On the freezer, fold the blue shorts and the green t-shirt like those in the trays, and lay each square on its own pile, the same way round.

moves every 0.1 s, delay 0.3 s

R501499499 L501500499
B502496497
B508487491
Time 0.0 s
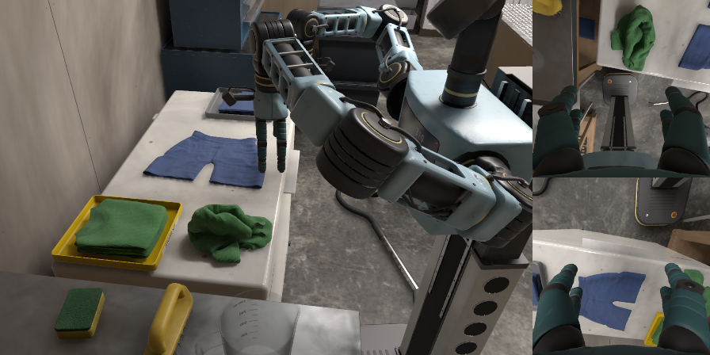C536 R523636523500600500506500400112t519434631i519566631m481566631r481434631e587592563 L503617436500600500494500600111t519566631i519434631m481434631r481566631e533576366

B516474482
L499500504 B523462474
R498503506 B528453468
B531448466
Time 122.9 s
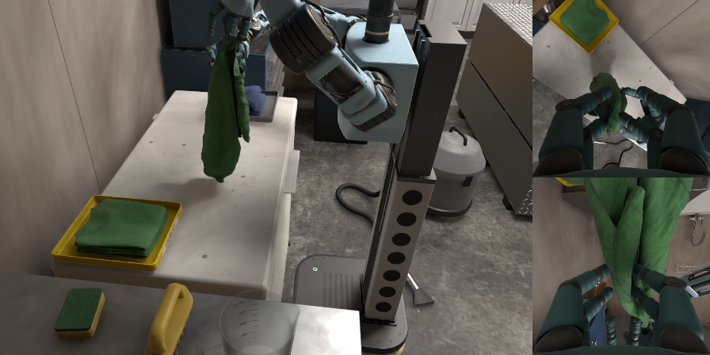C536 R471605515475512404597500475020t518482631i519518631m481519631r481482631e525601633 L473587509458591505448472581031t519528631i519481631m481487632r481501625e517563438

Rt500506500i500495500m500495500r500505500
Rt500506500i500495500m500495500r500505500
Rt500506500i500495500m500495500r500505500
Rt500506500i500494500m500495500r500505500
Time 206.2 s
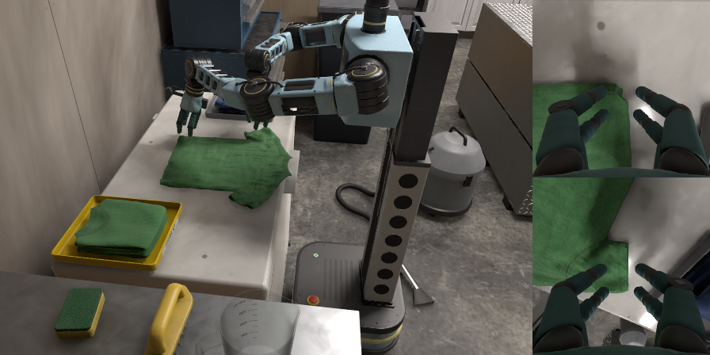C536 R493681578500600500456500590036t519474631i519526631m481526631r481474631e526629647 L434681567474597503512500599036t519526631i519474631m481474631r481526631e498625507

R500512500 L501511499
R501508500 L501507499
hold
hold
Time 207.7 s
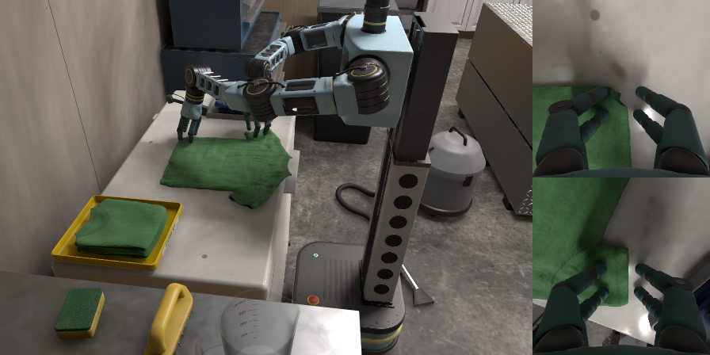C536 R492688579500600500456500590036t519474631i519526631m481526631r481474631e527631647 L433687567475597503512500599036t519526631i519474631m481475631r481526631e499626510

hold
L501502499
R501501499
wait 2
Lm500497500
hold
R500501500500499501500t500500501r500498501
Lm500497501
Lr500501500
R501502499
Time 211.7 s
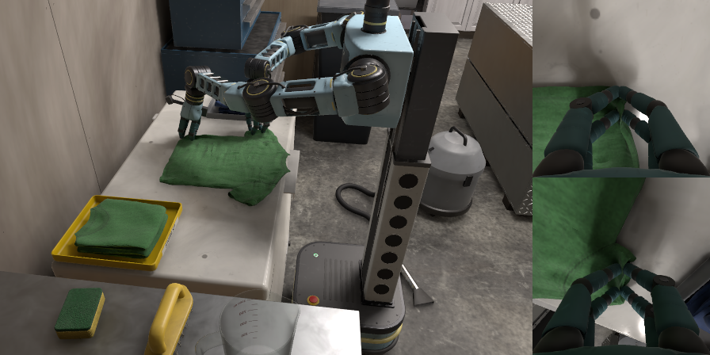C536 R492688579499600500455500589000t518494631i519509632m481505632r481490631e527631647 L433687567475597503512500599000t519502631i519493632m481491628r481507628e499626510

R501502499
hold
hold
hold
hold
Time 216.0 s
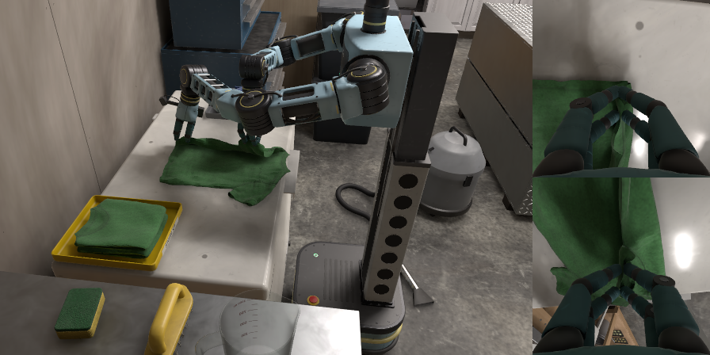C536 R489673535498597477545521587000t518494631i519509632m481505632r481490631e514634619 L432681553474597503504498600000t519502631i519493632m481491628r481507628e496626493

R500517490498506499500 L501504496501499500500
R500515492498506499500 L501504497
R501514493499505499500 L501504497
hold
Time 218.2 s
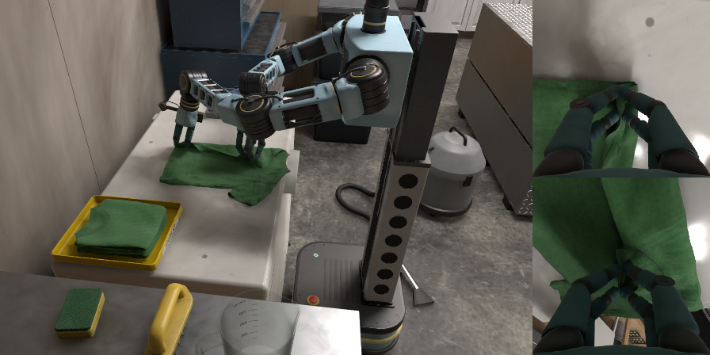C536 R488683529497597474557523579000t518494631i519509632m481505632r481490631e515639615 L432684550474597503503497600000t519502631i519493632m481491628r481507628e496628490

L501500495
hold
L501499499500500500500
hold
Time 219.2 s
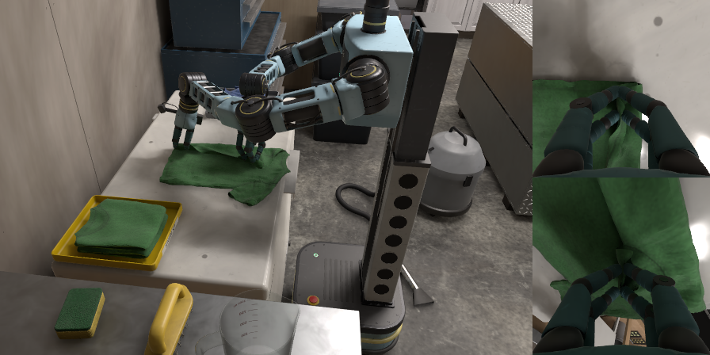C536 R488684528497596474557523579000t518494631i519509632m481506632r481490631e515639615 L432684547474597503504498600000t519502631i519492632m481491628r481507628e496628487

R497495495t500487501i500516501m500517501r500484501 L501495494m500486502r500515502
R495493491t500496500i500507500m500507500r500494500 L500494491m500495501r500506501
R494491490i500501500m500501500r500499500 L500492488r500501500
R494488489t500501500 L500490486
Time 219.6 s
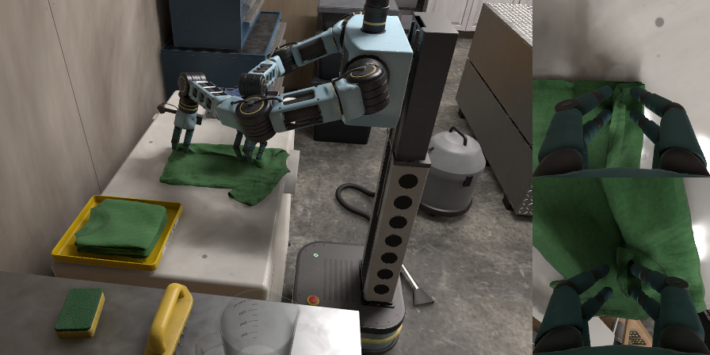C536 R488683528497597475556522579032t519475631i519523631m481523631r481477631e515639614 L431684547474597503503498600027t519522631i519478631m481476631r481523631e496628487

R493486488 L500487485
R494484489 L502485485
R495482491 L502483485
R498482494501501500500 L503482485500500499500
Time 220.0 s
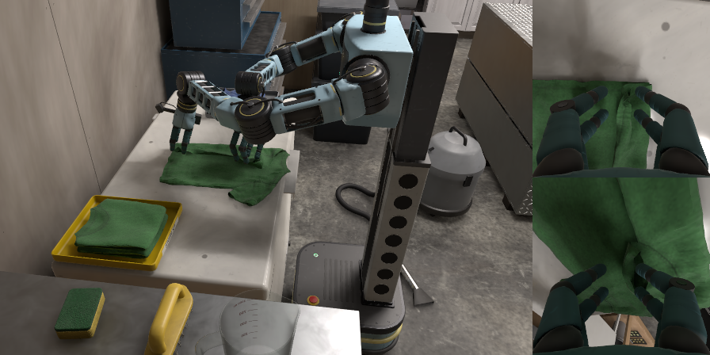C536 R486680524497597475556522579037t519474631i519527631m481527631r481474631e513637609 L431681542474597503503498600035t519526631i519475631m481474631r481526631e496627483

R500481496502501500500 L504481485
R501482498503501500500 L504481485500500498500
R501483498503501500500 L505482486
R501483498503502499500 L506482487500500497500
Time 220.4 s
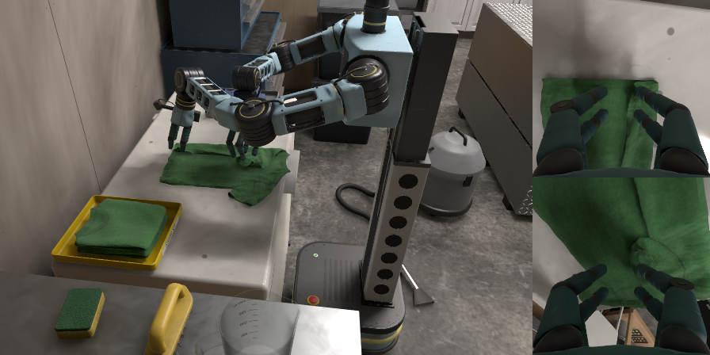C536 R484675522497597475557522579036t519474631i519526631m481527631r481474631e512634606 L432676538475597503503498600035t519526631i519475631m481474631r481526631e496626479

R502484499503502499500 L506483488
R502485500503501499500 L506483489499500498500
R503487500503501500500 L506485490499500498500
R502489500 L506486492
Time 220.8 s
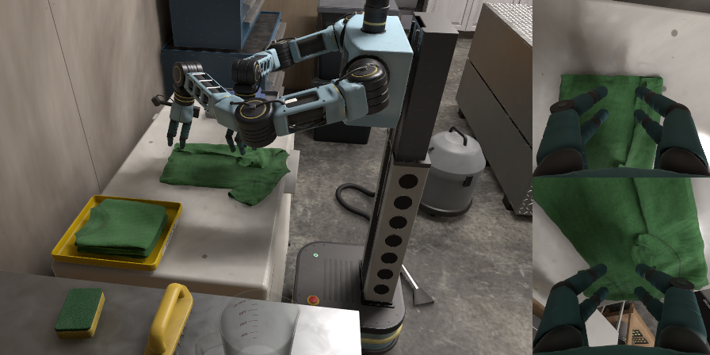C536 R484669521497598479558518579036t519474631i519526631m481527631r481474631e510630603 L433670533477597503503497600035t519526631i519475631m481474631r481526631e496623473

R502490500502501500500 L506488494
L505492496500500499500
hold
hold
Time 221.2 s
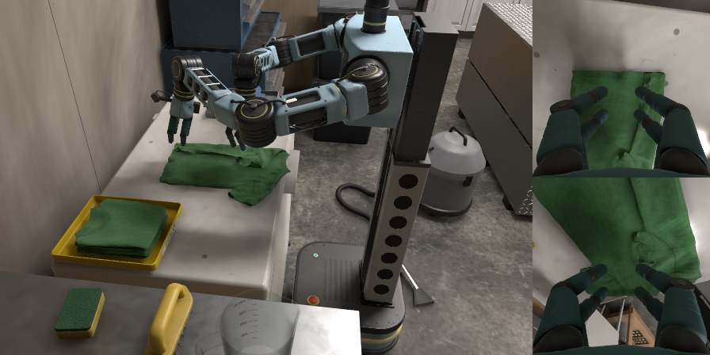C536 R484665521497598482559516579036t519474631i519526631m481527631r481474631e510628602 L435666530479598503503498600035t519526631i519475631m481474631r481526631e496622471

hold
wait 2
R502499502 L501499501
hold
L501499502
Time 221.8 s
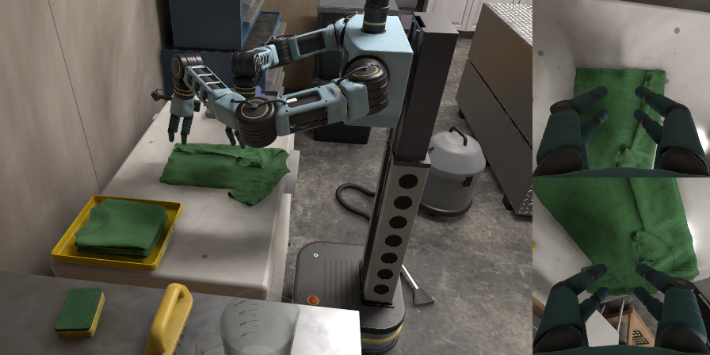C536 R485664520498598483559515579036t519474631i519526631m481527631r481474631e510627601 L435664529479598503503498600035t519526631i519475631m481474631r481526631e496621470

hold
hold
hold
R504502504502500499500t500493500i500507500m500506500r500493500
R506506507504500499500t500488500i500512500m500511500r500488500
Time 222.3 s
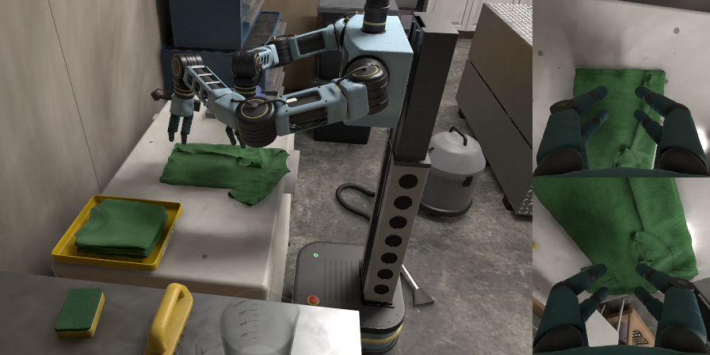C536 R485664521498598483559515579036t519474631i519526631m481527631r481474631e510627601 L435664529479598503503498600035t519526631i519475631m481474631r481526631e496621470

R509510510506500499500m500511500e502506501
R510512512507500499500
R511515512508500499500
R510516511508500499500
R509519509509500499500
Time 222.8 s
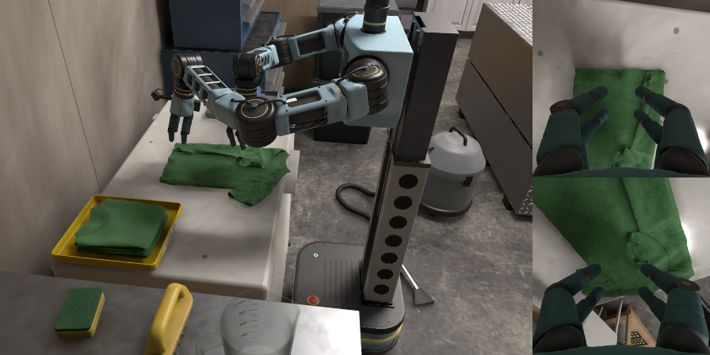C536 R486666522498599486560512579054t519464631i519535631m481534631r481465631e510627601 L435664529479598503503498600035t519526631i519475631m481474631r481526631e496621470

R508520507508500499500
R506521505506500499500
R505521504
R504521503
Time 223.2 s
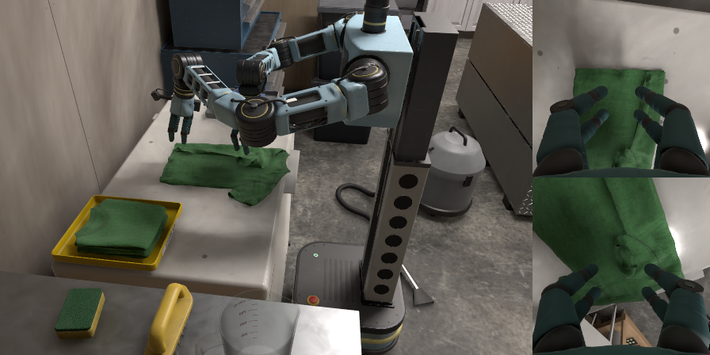C536 R489671526499600495560504580060t519462631i519538631m481538631r481462631e510629601 L435664529479598503503498600035t519526631i519475631m481474631r481526631e496621470

R503520503
R502518502
R502516501
R502510501
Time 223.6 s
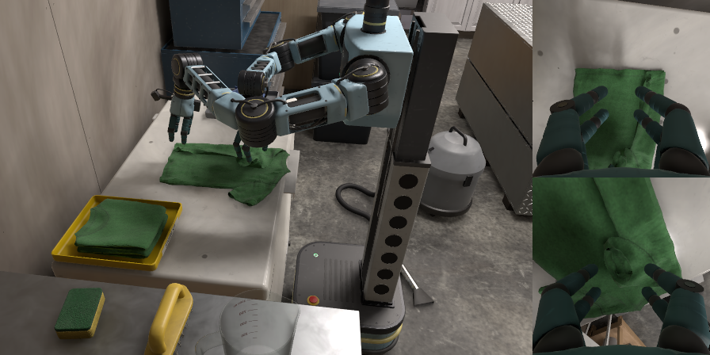C536 R490678528500600500560500580060t519462631i519538631m481538631r481462631e511631601 L435664529479598503503498600035t519526631i519475631m481474631r481526631e496621470

R501505501
hold
R501500501
hold
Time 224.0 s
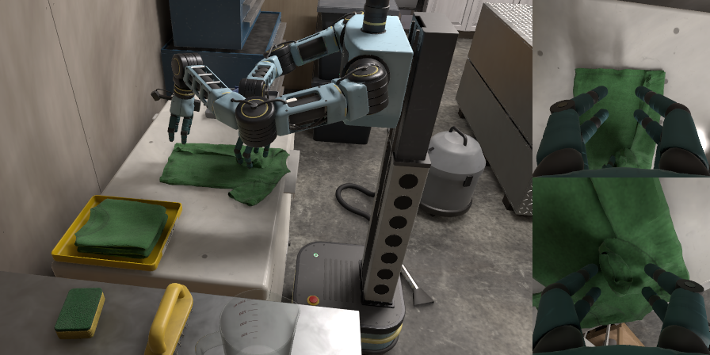C536 R491684528500600500560499580060t519462631i519538631m481538631r481462631e512634601 L435664529479598503503498600035t519526631i519475631m481474631r481526631e496621470

hold
R499500497 L502499496500501500500
R496500492 L502499491
R493500488 L502499485499502499500
R491500486 L502499482499502499500
R490500485 L502499480499503499500
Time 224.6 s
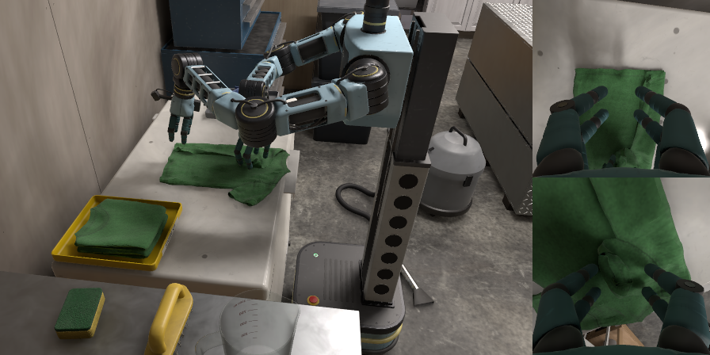C536 R491684528500600500560500580060t519462631i519538631m481538631r481462631e512634601 L435664529479598503503498600035t519526631i519475631m481474631r481526631e496621470

R490500485 L502498479499503499500
R490500485 L502498477499503499500
R490500485 L503497475499503499500
R489500486 L503497474499503499500
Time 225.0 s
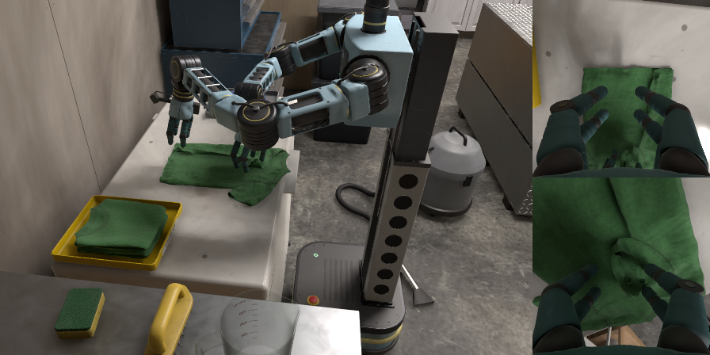C536 R487685523501600501560499580060t519462631i519538631m481538631r481462631e512632594 L436664523480598503506499600035t519526631i519475631m481474631r481526631e498621465

R489499487 L503497473499503498500
R490498489 L503497473498503498500
R491496490 L503496472498504498500
R491491492 L504496472499504498500
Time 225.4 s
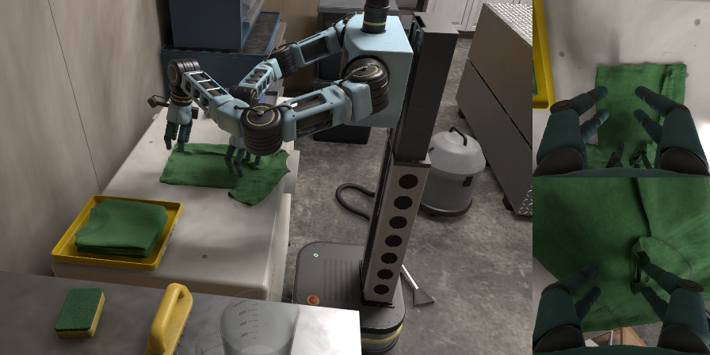C536 R483685518501600501560499580060t519462631i519538631m481538631r481462631e513630587 L436663514482598502509499600035t519526631i519475631m481474631r481526631e500621459

R491486493 L504495471499504498500
R493482495499499501500 L504496473499504497500
R494480497499498501500 L505497475499504497500
R496479501499496501500 L505498478499503498500
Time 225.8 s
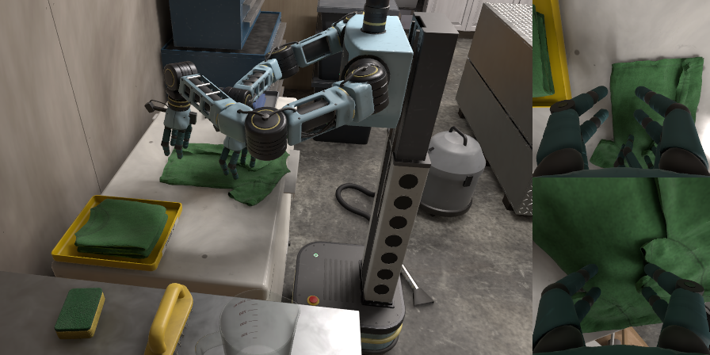C536 R480684514501600501560499580060t519462631i519538631m481538631r481462631e513628583 L437663506484599502513500599035t519526631i519475631m481474631r481526631e502620454

R497478503500494500500 L505498479499503498500
R498477505500493500500 L505499482
R499477506500492500500 L504499483499502498500
R500477507500492500500 L504499486499502499500
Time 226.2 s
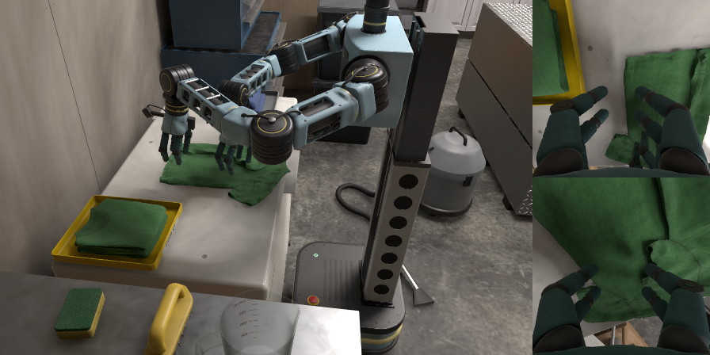C536 R478677513500600500557500582060t519462631i519538631m481538631r481462631e513624582 L439662497487599502518501598035t519526631i519475631m481474631r481526631e506619448

R501478508500493500500 L504499488499502499500
R501479508500494500500 L504499491499502499500
R501482508500495500500 L504499492
R502487506 L503499495500501499500
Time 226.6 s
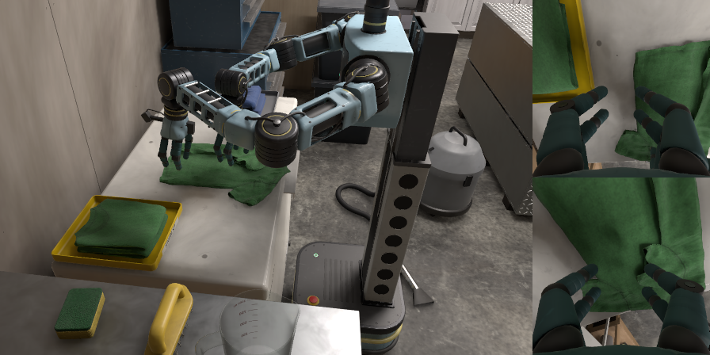C536 R477671514500600500551500586060t519462631i519538631m481538631r481462631e512621583 L440662491488599501520501598035t519526631i519475631m481474631r481526631e508619446

hold
hold
hold
hold
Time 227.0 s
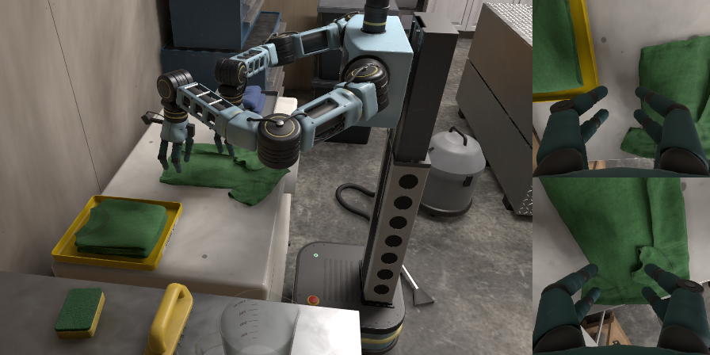C536 R477665516500600500546500589060t519462631i519538631m481538631r481462631e511619585 L441662488489599501522501598035t519526631i519475631m481474631r481526631e509618445

hold
R501500502 L502499502 B500501500
R501500503 L502499503 B500502500
R501499505 L502499505 B500503500
R502499506 L502499506 B500505500
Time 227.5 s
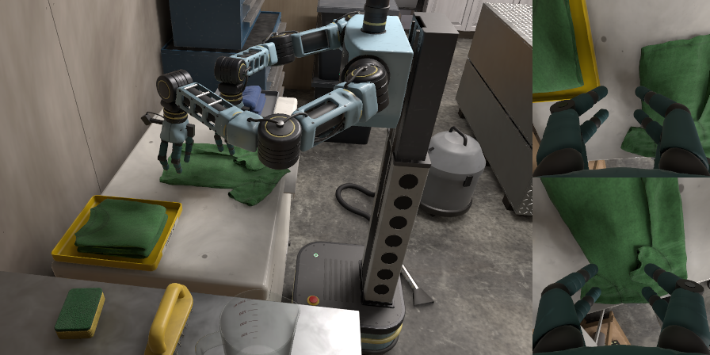C536 R477664517500600500545500589060t519462631i519538631m481538631r481462631e511619585 L441662488490599501522501598035t519526631i519475631m481474631r481526631e509618445

R502499508 L502499508 B500506500
R503500509 L502499509 B500507500
R503500510 L502499510 B500508500
R503499512 L503499511 B500509500
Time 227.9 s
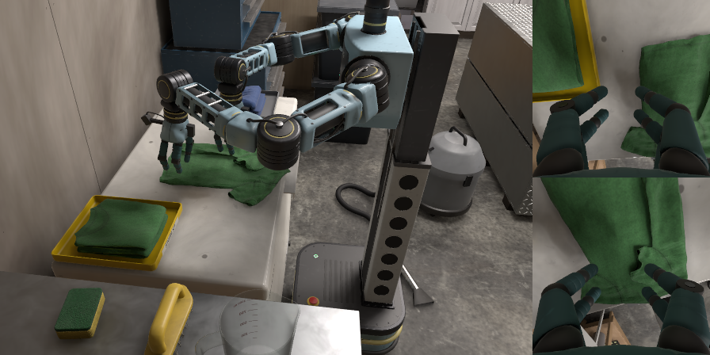C536 R477664516500600500545500589060t519462631i519538631m481538631r481462631e510619585 L441662488490599501522501598035t519526631i519475631m481474631r481526631e508619443

R503499512 L503499512 B500509500
R503499514 L503499513 B500510500
R503499515 L503499516 B500512500
R503499517 L504499516 B500513500
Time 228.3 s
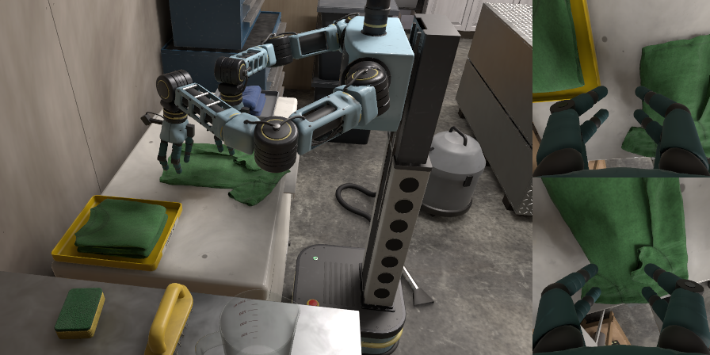C536 R477664516500600500545500589060t519462631i519538631m481538631r481462631e509620585 L441662488490599501522501598035t519526631i519475631m481474631r481526631e507619442

R503500516 L504500517 B500513500
R504500518 L504499518 B500514500
R504500520 L504499520 B500515500
R504499520 L504499520 B500515500
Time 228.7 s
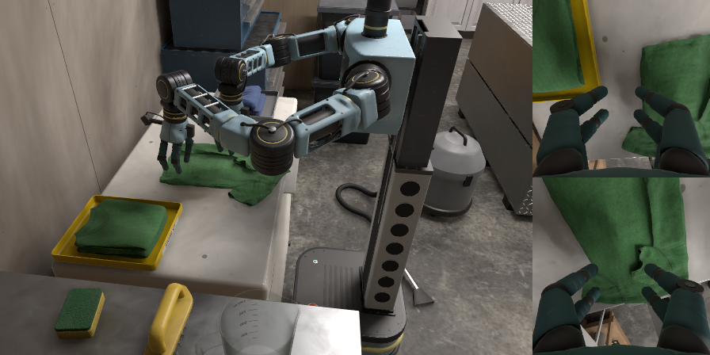C536 R477664516500600500545501589060t519462631i519538631m481538631r481462631e508621585 L441662487490599501522501598035t519526631i519475631m481474631r481526631e505619439

R504499520 L504499520 B500516500
R504499522 L504499521 B500517500
R504500522 L504499522 B500517500
R504500522 L504500522 B500517500
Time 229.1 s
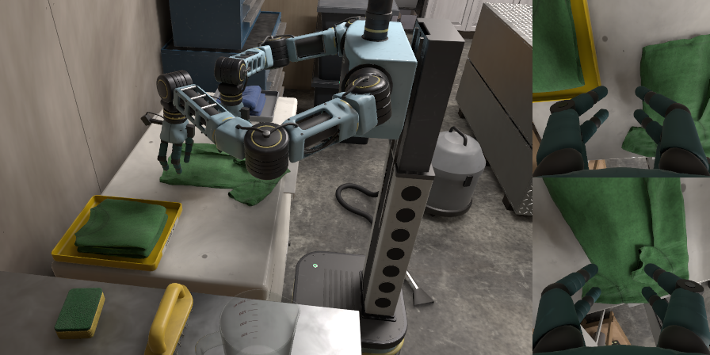C536 R477664516500600500545500589060t519462631i519538631m481538631r481462631e507622586 L441662487490599501522501598035t519526631i519475631m481474631r481526631e502619436

R504500523 L504499523 B500517500
R504499523 L504499523 B500518500
R504499523 L504499523 B500518500
R505499523 L505499523 B500518500
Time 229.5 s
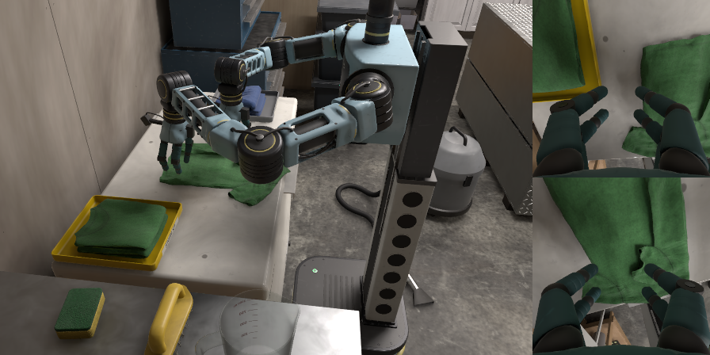C536 R477664516500600499545501589060t519462631i519538631m481538631r481462631e506623586 L441662487490599501522501598035t519526631i519475631m481474631r481526631e499620432

R505500523 L505499523 B500518500
R505500523 L505499523 B500518500
R504500523 L504500522 B500517500
R504499523 L504500522e495504517 B500517500
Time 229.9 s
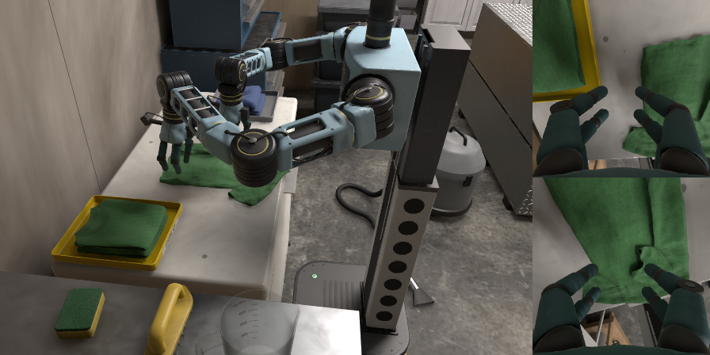C536 R477664515500600499545501589060t519462631i519538631m481538631r481462631e506623585 L440662487490599501522501598035t519526631i519475631m481474631r481526631e496620430

R504499523 L504499522 B500517500
R504499522 L504499522 B500517499
R504500520 L504499521 B500516500
R504500520 L504499520 B500516500
